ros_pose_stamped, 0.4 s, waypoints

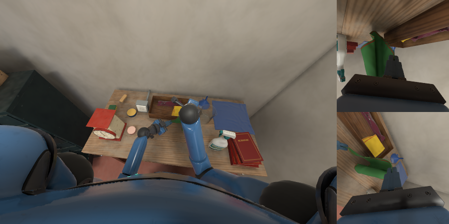R 496 -76 364, 70 -15 -69, 64 -28 71, 2. L 486 45 162, 65 -61 -46, 75 63 22, 2. Base. Camera 101 8 879, 55 7 -83, 12 -99 0
right_pose: {position: {x: 0.4964, y: -0.0761, z: 0.3635}, orientation: {x: 0.755, y: 0.526, z: 0.266, w: 0.286}}
right_gripper: {position: 0.0020}
left_pose: {position: {x: 0.4857, y: 0.0446, z: 0.1618}, orientation: {x: 0.412, y: 0.750, z: -0.128, w: 0.501}}
left_gripper: {position: 0.0019}
base: {forward: 0.0000, left: 0.0000, turn_left: 0.000}

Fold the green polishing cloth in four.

right_pose: {position: {x: 0.4982, y: -0.0687, z: 0.3600}, orientation: {x: 0.726, y: 0.565, z: 0.314, w: 0.234}}
right_gripper: {position: 0.0013}
left_pose: {position: {x: 0.4909, y: 0.0908, z: 0.1858}, orientation: {x: 0.475, y: 0.753, z: -0.070, w: 0.449}}
left_gripper: {position: 0.0000}
